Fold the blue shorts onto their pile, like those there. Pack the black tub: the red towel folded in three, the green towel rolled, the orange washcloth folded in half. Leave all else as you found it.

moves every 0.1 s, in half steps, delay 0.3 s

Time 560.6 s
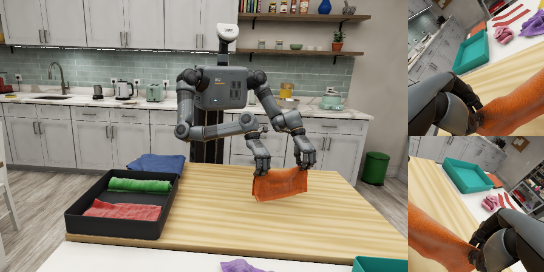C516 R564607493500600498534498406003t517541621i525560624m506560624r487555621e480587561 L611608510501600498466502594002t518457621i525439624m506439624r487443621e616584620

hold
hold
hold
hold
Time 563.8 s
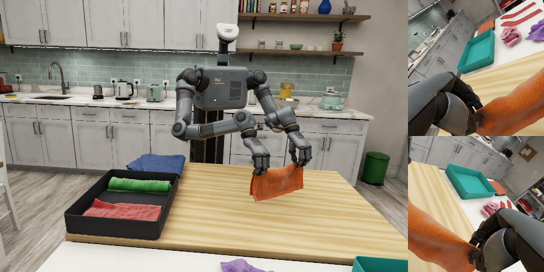C516 R559601483501600497547497412003t517541621i525560624m506560624r487555621e476582555 L602602506501600497452503588002t518457621i525439624m506439624r487443621e610583612

R480474456499482497500t501512496m500496499 L462474485500482500500e488480461
R480474458498482499500 L462474485498482499500e495474460
R480472458498482499500 L467474485498482499500e500470461
R483476462500484500500i499489496m500495498r500499500 L469476486498482499500e502470462
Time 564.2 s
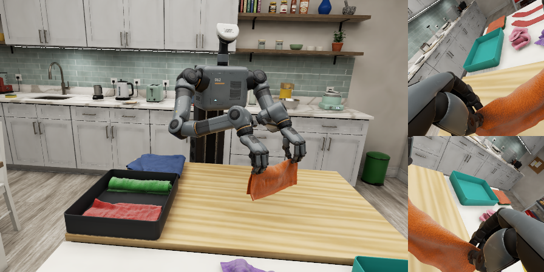C516 R556596475503600497558496418003t517541621i525560625m506560624r487555621e474579550 L596597504502600497442504582002t517457621i525439624m506439624r487443621e606582606

R485480466498486499500t501512495 L472480488500486500500e501470466
R489486475498488499500 L480484491500490500500e501476475
R491488483500492500500 L487488495500492500500e501482482
L492494498
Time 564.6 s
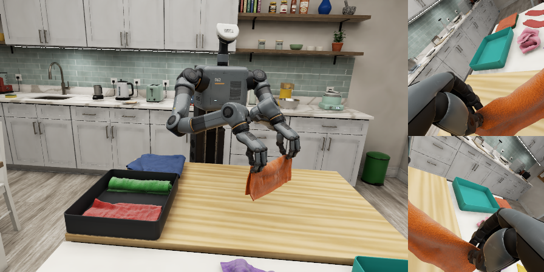C516 R551590465503600497569495428003t518541622i525560625m506560624r487555621e473573544 L587592500503600496431505572002t517457621i525439624m506439624r487443621e605574596

hold
hold
R500500500
hold
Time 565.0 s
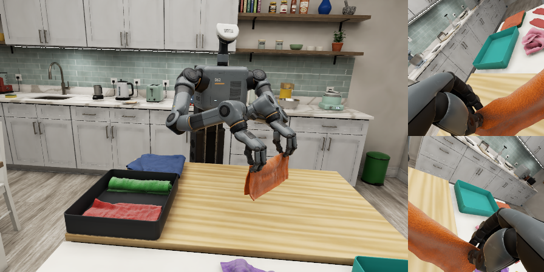C516 R550588462504600496572495431002t518541622i525560625m506560624r487554621e473571542 L585590499504600497428505569002t517457621i525439624m506439624r487443621e605572593

hold
B500500496
B500500487
B500500475
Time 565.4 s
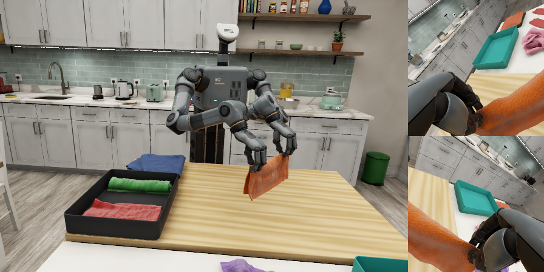C516 R550588462504600496572495431002t518541622i525560625m506560624r487554621e473571542 L585590499504600497428505569002t517457621i525439624m506439624r487443621e605572594

R496500500 L496500500 B500500464
B500500454
B500500446
R497498501 L497498501 B500500438
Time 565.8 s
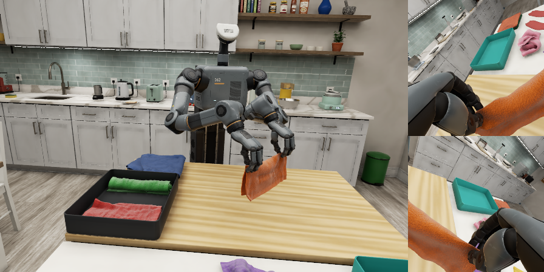C516 R544588461503600496570495429002t518541622i525560625m506560624r487554621e469571544 L581590497503600497430505571002t517457621i525439624m506439624r487443621e604572591

R497498501 B500500432
B500500427
R497500501 B500500423
L497500501 B500500419
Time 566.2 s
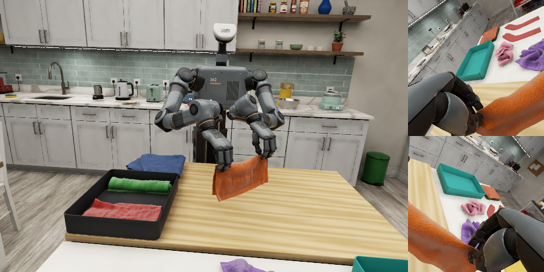C516 R512588460503600496556495417002t517541622i525560625m506560624r487554621e451571557 L554590489503600496444505583002t517457621i525439624m506439624r487443621e592572575

Lm500504499 B500500418
B500500418
B500500421
R501498503 Li499509498 B500500424
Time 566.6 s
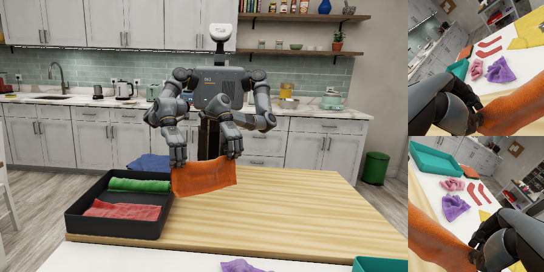C516 R471588467502600495536495407002t516541622i525560625m506560624r487554621e434571576 L518590486502600496464505593002t518457621i525439624m506439624r487443621e575572561

Lr500501500 B500500429
Li499509497m500504498 B500500435
Lt501489496i499509497 B500500442
R503500499 L503498499m500504499 B500500451
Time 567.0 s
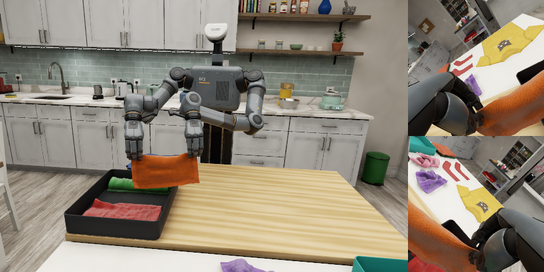C516 R432588484501600495513495401002t516541622i525559625m506560624r487554621e422571598 L483590491501600495487505599001t518457621i525440624m506440624r487443621e556572551

R504500498 B500500461
L504500498i499510497r500501500 B500500471
R504498498 Lt501489495m500504498 B500500482
L505500499t501488495 B500500492
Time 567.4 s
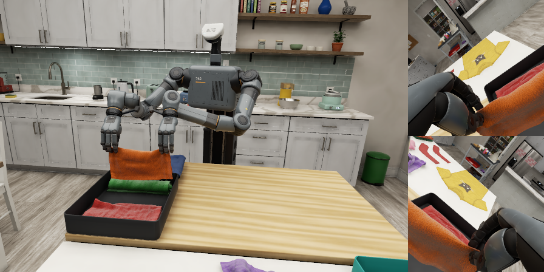C516 R408588501500600495497495400002t515541621i525559624m506560624r487554621e417571614 L459590500500600495503505600000t518457621i525440625m506441624r487444621e542572547

R504500498
hold
hold
hold
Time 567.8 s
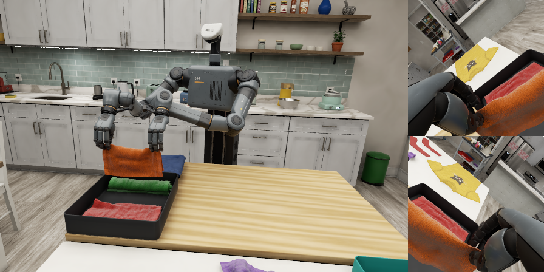C516 R402588506500600495492495400002t515541621i525559624m506560624r487554621e416571617 L453590502500600495508505600000t518457621i525440625m506441624r487445621e539572546

hold
hold
hold
hold
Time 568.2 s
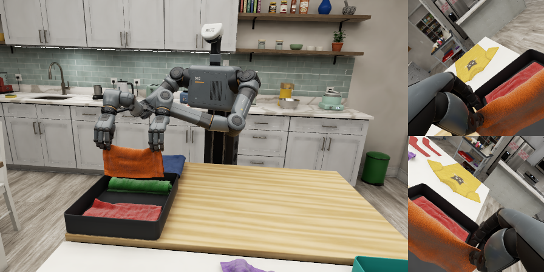C516 R402588506500600495492495400002t515541621i525559624m506560624r487554621e416571617 L453590502500600495508505600000t518457621i525440625m506441624r487445621e539572547

hold
hold
hold
hold
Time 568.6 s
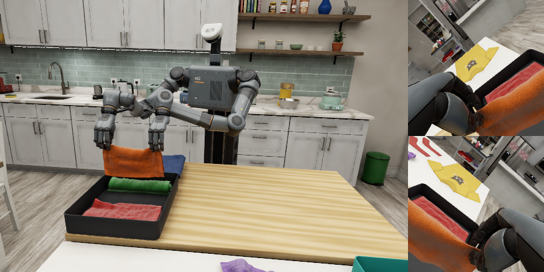C516 R403588506500600495492495400002t515541621i525559624m506560624r487554621e416571617 L453590502500600495508505600000t518457621i525440625m506441624r487445621e539572547

hold
hold
hold
hold
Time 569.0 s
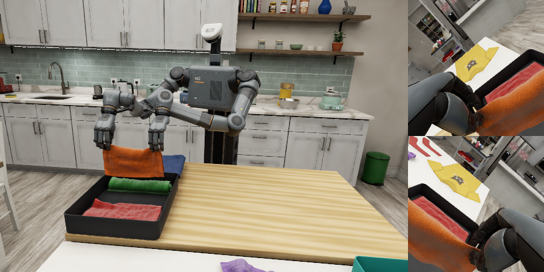C516 R402588506500600495492495400002t515541621i525559624m506560624r487554621e416571617 L453590502500600495508505600000t518457621i525440625m506441624r487445621e539572547

hold
hold
hold
R500502488 L500500488
R498504476497500501500 L498502476497500501500e505486484
